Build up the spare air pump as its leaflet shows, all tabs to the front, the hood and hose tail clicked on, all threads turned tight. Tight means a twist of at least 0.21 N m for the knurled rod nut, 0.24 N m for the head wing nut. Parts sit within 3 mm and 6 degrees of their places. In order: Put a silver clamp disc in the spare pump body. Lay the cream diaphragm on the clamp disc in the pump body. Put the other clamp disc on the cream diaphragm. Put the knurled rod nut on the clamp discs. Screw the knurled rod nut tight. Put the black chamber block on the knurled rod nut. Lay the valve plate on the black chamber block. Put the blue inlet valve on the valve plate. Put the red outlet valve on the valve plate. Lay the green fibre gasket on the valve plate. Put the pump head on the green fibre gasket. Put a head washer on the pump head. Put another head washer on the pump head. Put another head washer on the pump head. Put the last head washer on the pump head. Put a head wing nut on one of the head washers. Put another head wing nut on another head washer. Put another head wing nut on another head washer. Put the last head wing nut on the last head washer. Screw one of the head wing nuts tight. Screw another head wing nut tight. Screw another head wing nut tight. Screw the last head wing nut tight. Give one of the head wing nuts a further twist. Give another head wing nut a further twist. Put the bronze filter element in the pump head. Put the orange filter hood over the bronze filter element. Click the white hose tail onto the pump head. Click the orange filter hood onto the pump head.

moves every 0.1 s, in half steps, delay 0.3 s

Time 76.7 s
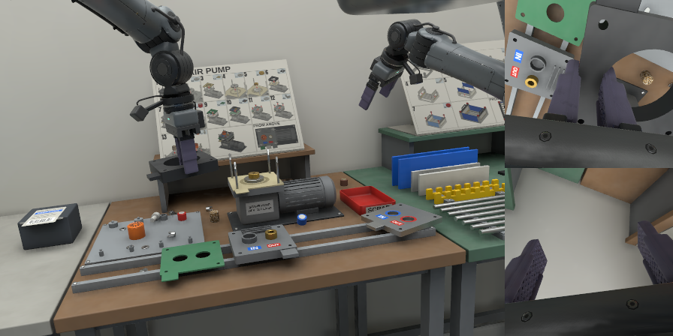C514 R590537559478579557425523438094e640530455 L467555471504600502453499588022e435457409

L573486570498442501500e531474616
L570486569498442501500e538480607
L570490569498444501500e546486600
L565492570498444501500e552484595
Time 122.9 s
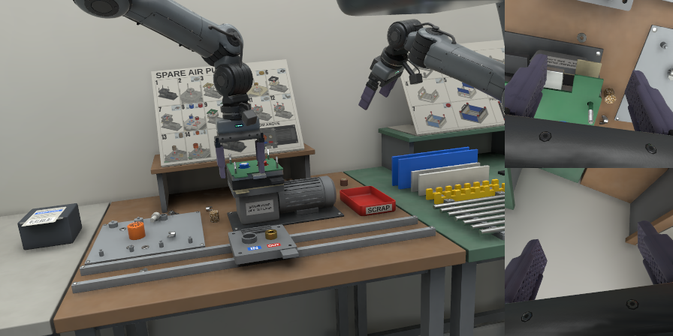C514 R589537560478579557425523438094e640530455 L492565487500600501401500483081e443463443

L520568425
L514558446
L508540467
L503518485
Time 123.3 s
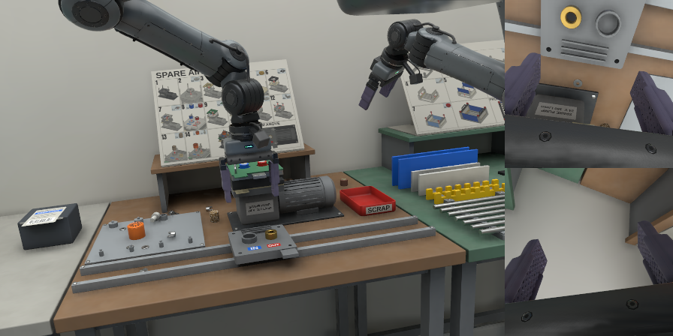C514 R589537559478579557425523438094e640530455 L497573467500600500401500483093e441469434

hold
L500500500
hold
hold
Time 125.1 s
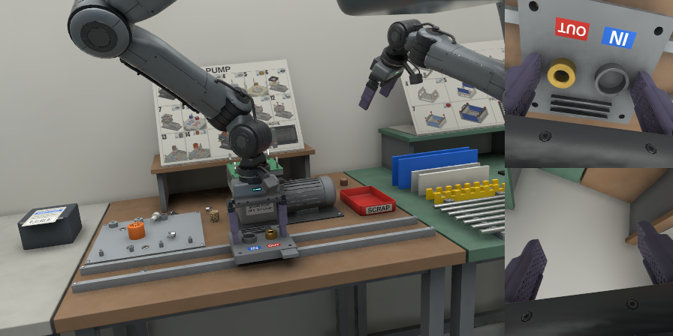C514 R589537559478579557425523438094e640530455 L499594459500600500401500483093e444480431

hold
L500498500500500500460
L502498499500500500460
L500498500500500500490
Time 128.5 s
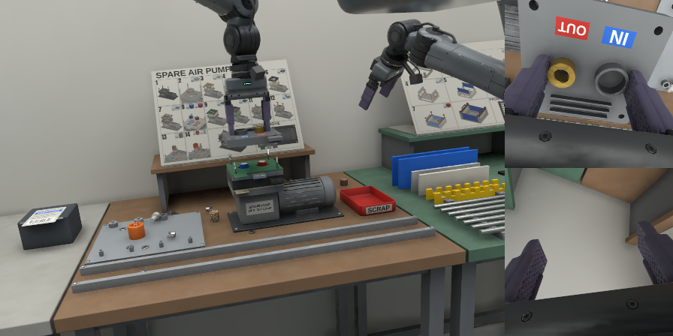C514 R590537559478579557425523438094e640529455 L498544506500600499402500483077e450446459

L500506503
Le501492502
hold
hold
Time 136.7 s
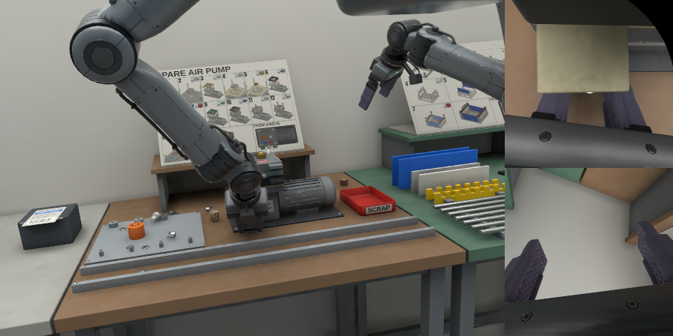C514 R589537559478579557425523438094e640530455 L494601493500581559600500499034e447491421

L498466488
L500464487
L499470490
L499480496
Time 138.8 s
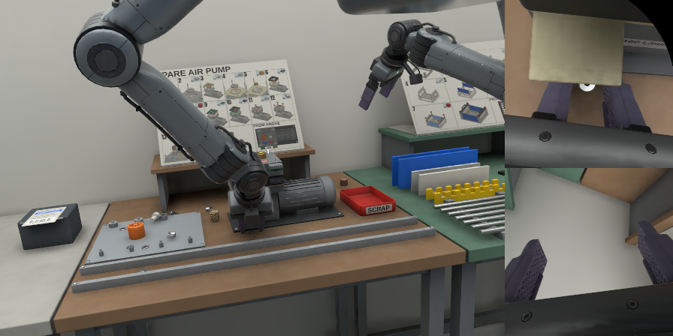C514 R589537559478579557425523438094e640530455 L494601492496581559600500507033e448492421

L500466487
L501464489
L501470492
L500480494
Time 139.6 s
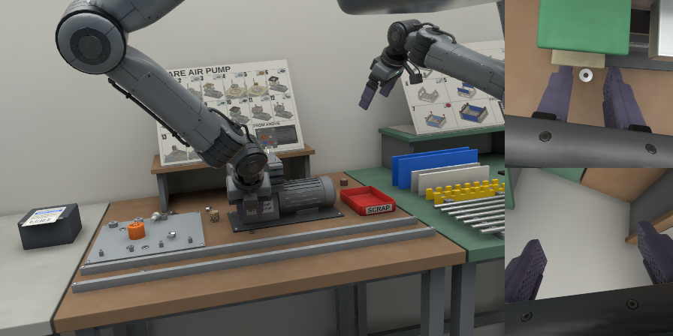C514 R589537559478579557425523438094e640530455 L494592489496581559600500507033e444486416

L500516506497490500500
L499532511496480501500
L500540516497476500500
L499542514496478498500
L498532510497488500500
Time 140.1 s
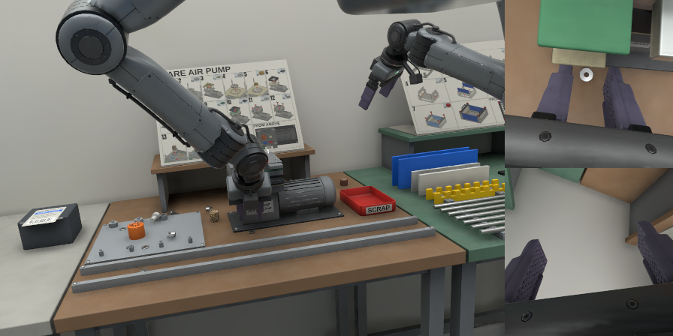C514 R589537559478579557425523438094e640530455 L494593490494581558599500510033e445488417

L498518507
L498508501
hold
hold
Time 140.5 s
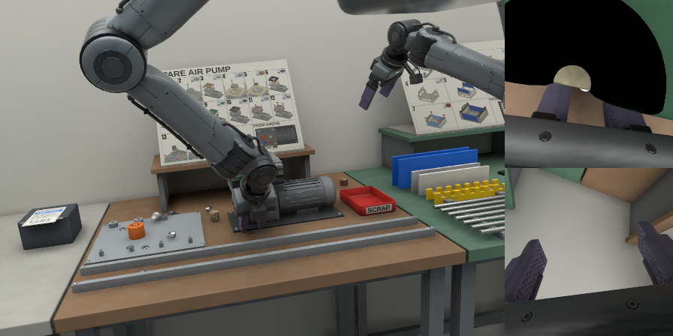C514 R590537560478579557425523438094e640530455 L494601493486583555597500525033e450494421

L498506501500500500480
hold
hold
hold
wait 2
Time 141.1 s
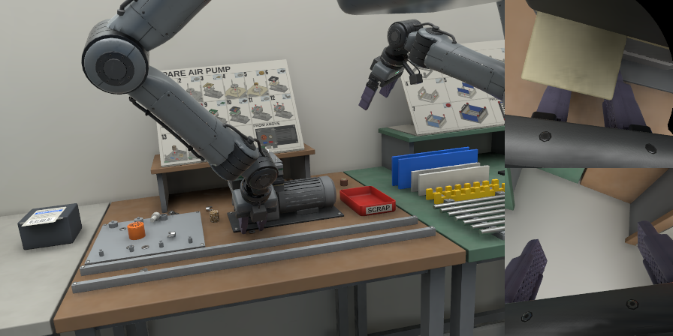C514 R589537559478579557425523438094e640530455 L494601493486583555597500525033e450495421

hold
L500506500500500500495
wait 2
L499496498
L500484494e490488501
L504466483
L505450469
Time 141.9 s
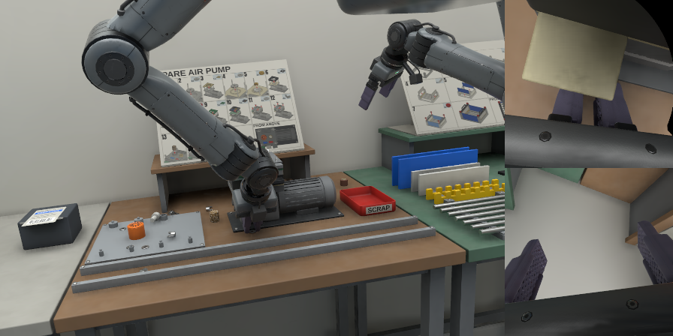C514 R589537559478579557425523438094e640530455 L494601493486583555597500525017e450495421

L505440448
L507434434500502500500
L507426428
L507420431500502500500e485462421
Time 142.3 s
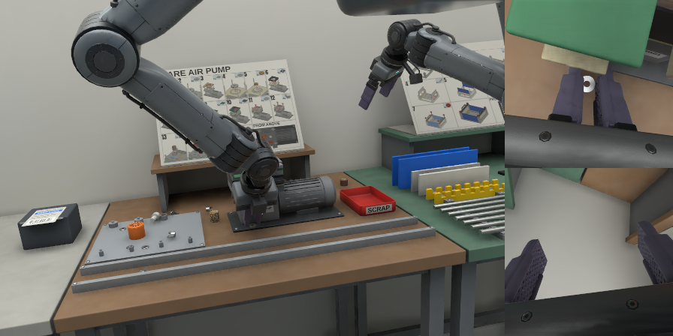C514 R589537560478579557425523438094e640530455 L494596490486583555597500525017e447491419

L505412441500504500500
L498406457501504502500
L489408493501504502500
L485416526500506500500
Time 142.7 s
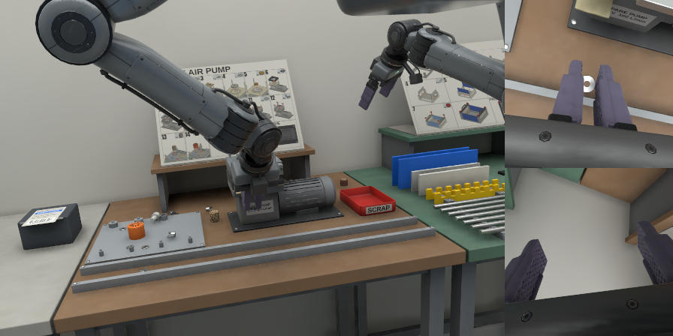C514 R589537560478579557425523438094e640530455 L496578474487583554597500524017e442482404

L483436557502506499500
L480458575500504500500
L478476588
L474488596497502500500e487492593
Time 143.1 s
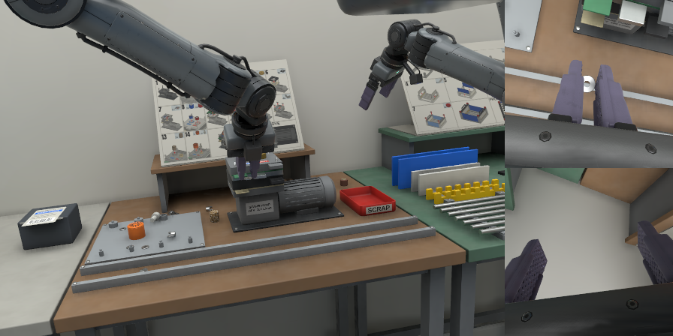C514 R589537559478579557425523438094e640530455 L495558472489583555598500520017e440470392

L479500586e493498585
L485512565500502500500e501504560
L494518536
L498516513
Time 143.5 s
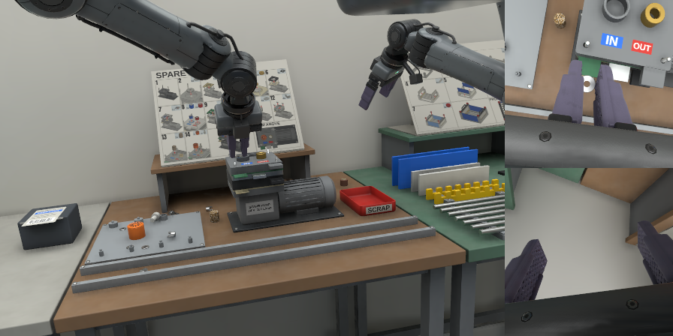C514 R589537559478579557425523438094e640530455 L490552490490583556598500518017e437466406

L498510501
hold
hold
L502502499497500500500
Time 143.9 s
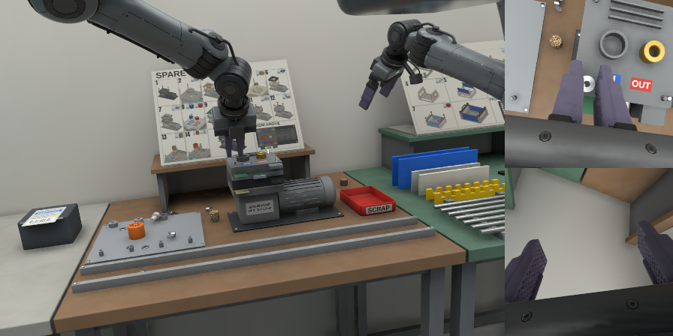C514 R589537559478579557425523438094e640530455 L488555500491583556599500517017e437467415

L502504499493500501500
L501506502491500502500
L502508499490500501500
L500510497493500501500
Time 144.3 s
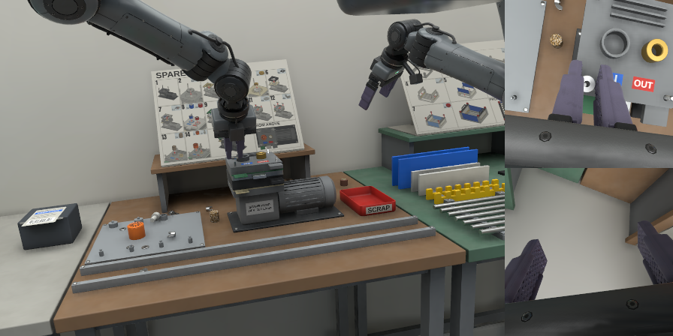C514 R589537559478579557425523438094e640530455 L488556500491583555599500517017e437467415

L500510500494500502500
L500512500
L500514500
L502518499
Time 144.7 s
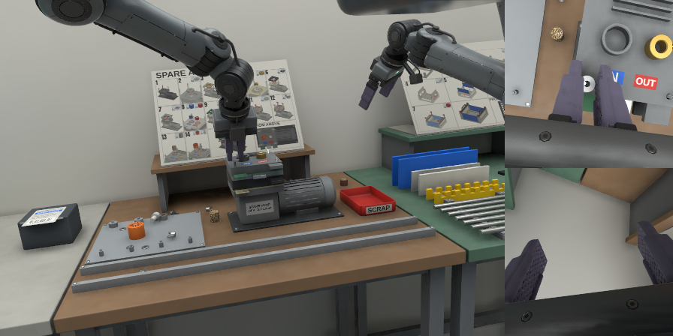C514 R589537560478579557425523438094e640530455 L488557500490586550599502517017e438467420

L502520499
hold
hold
hold
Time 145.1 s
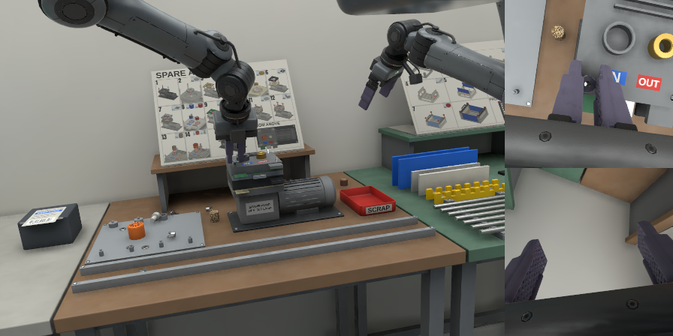C514 R589537560478579557425523438094e640530455 L488559500489587549599503517013e438468421

hold
L500500500
hold
hold
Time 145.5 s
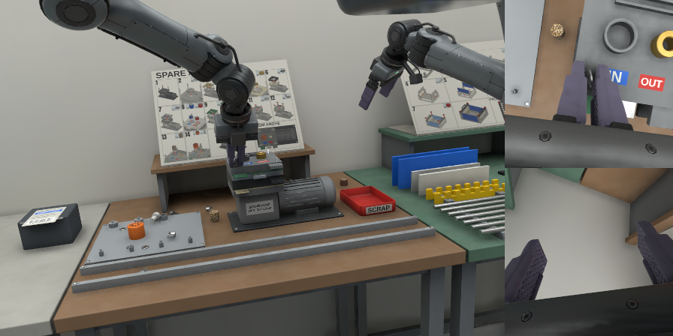C514 R589537559478579557425523438094e640530455 L488560500489587548599503517012e438469421

hold
hold
hold
hold
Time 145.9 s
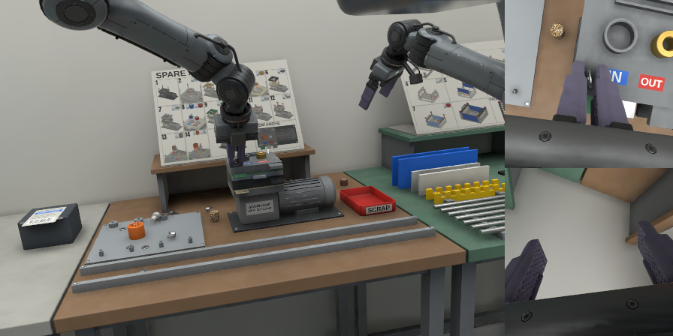C514 R589537559478579557425523438094e640530455 L488560500489587548599503517012e438469421

hold
L500500500500500500521
hold
hold
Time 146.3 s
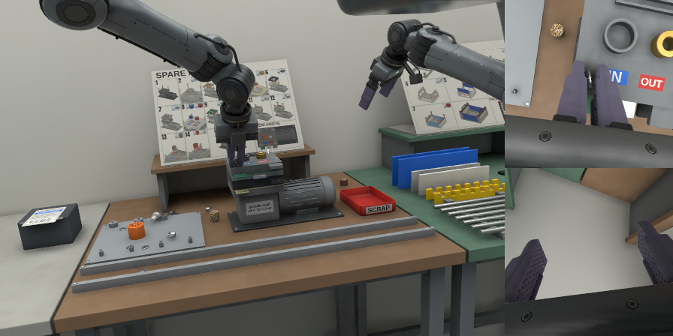C514 R589537559478579557425523438094e640530455 L488560500489587548599503517012e438469421

hold
hold
hold
hold
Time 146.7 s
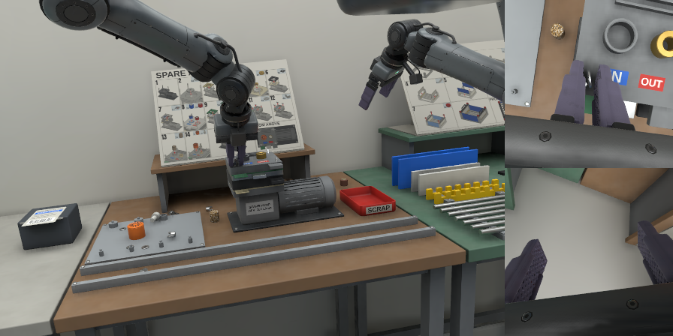C514 R589537559478579557425523438094e640530455 L488560500489587548599503517014e438469421

L501496502
L501492504
L501488507
L502486512
L509490511
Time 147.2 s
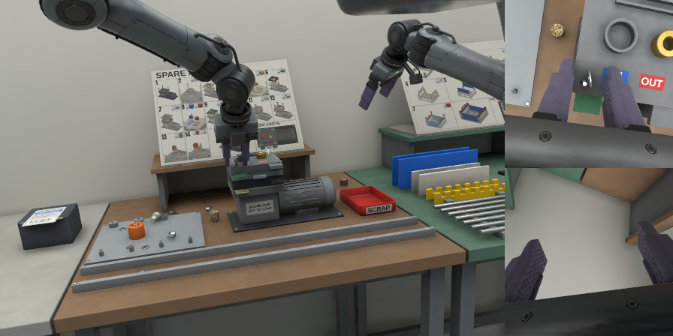C514 R589537559478579557425523438094e640530455 L488560499489587548599503517033e438469421

L516496507
L518500503
L517500504
L510496502
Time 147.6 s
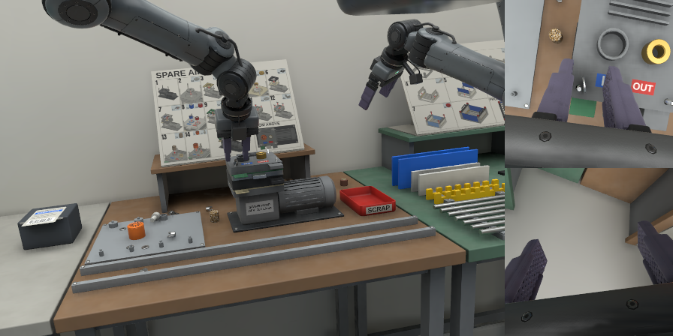C514 R589537560478579557425523438094e640530455 L489557502489587549599503517033e438468424

L506488500
L502482499
L500482497
L499488496
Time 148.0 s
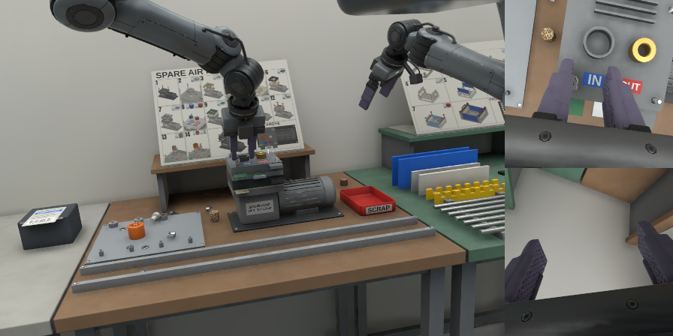C514 R590537560478579557425523438094e640530455 L493557502489587548599503517033e439469427

hold
hold
L500498500494508502500
L499496498487518506500
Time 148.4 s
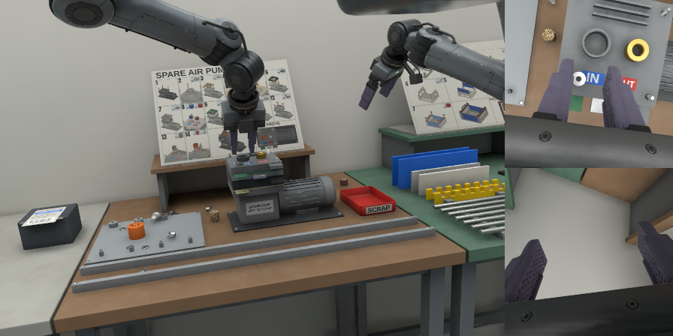C514 R589537559478579557425523438094e640530455 L493554502489587549599503517033e439468427

L497492500475530508500
L496490498465542511500
L495490497461550510500
L495492494458556507500e515466558
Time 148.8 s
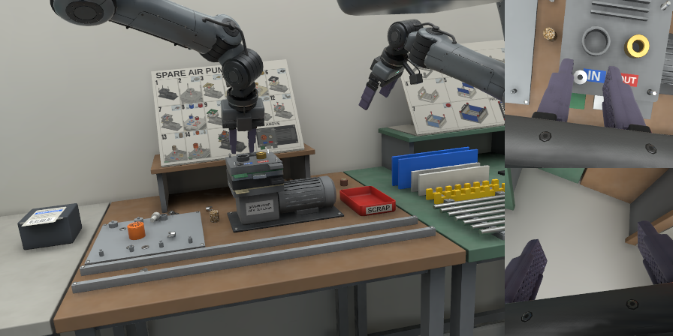C514 R589537559478579557425523438094e640530455 L493553501491589545599505510033e439467429

L495494494461556504500e518472555
L496496495464550501500e520470554
L499500496473536499500e516462547
Re497504500 L499500498483524499500
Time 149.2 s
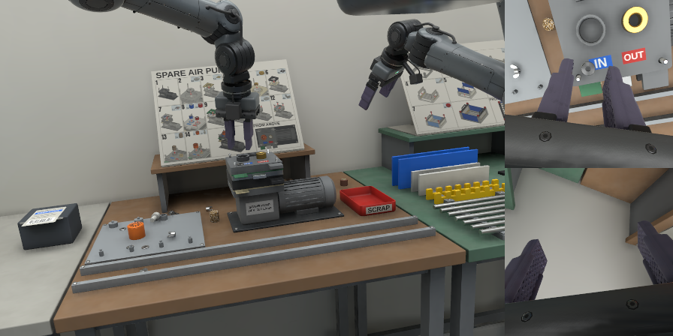C514 R589537559478579557425523438094e640530455 L491551500496598521595510471033e441460441

L499500498492512499500
hold
hold
hold
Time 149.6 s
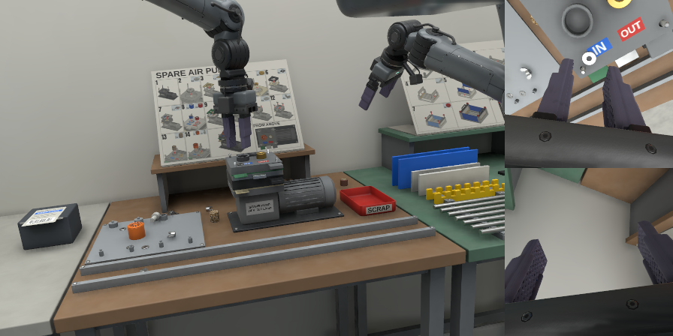C514 R589537560478579557425523438094e640531455 L491551500500600501582501443033e445454450

L497516500
L499534498
L502544499502498499500
L500544500
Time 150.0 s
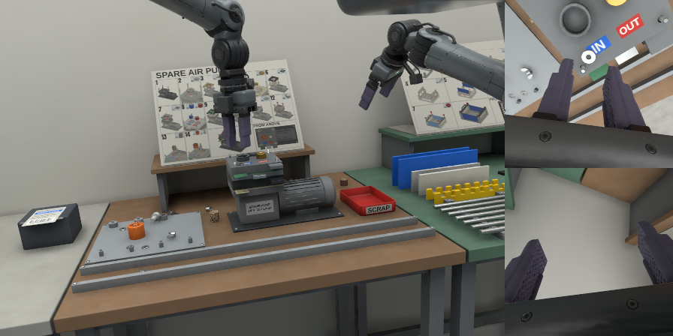C514 R589537559478579557425523438094e640530455 L491551500500600500581500442033e445453451

L499536498
L500520500
L500508500
hold
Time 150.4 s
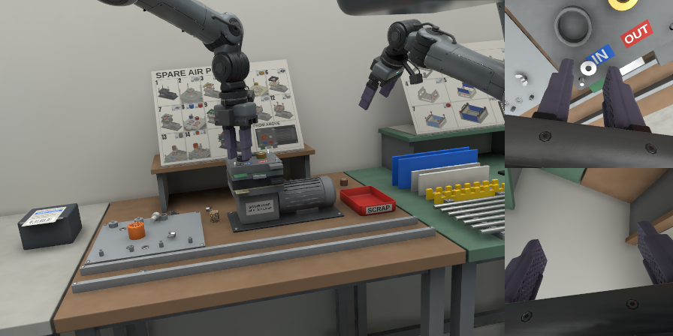C514 R589537559478579557425523438094e640530455 L491559500500600500582500443033e446458451

hold
L500502500500500500480
hold
hold
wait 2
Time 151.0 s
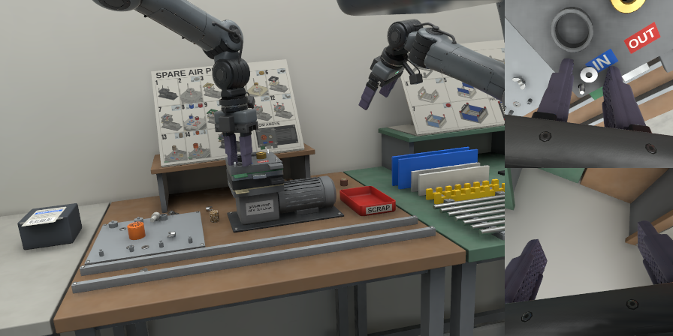C514 R589537559478579557425523438094e640530455 L491562500500600500582500443033e446460451

hold
L500502500500500500494
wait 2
L500494500
L497486500
L495476497
L491472492
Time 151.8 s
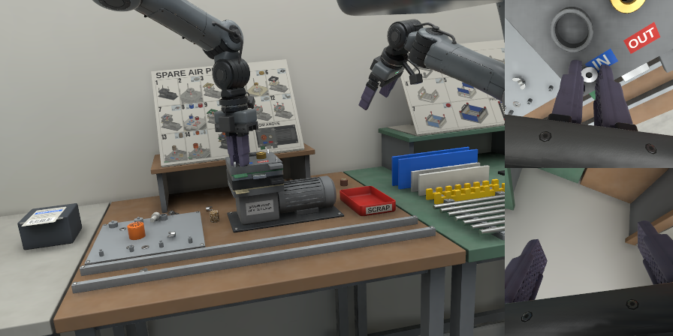C514 R589537559478579557425523438094e640530455 L491562500500600500582500443017e446460451

L488478489
L487490488
L492502491
L496508495
